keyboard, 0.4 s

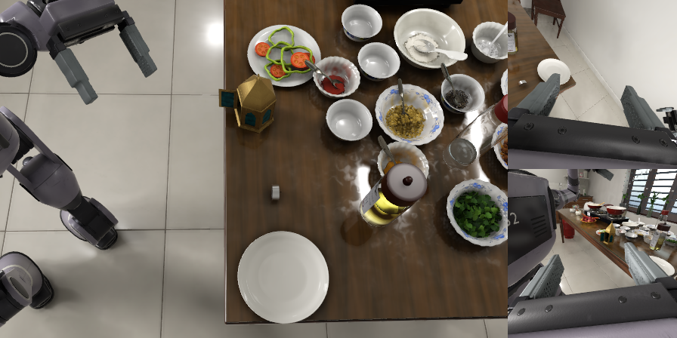R -416 753 21, 48 7 88, 86 -24 -45, 94. L -158 600 373, 52 43 -74, -68 -33 -66, 94. Camera 1825, 6 93 37, 100 -6 0

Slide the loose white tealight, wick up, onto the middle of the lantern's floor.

L> d59 f18 s12 i6 e8 j2
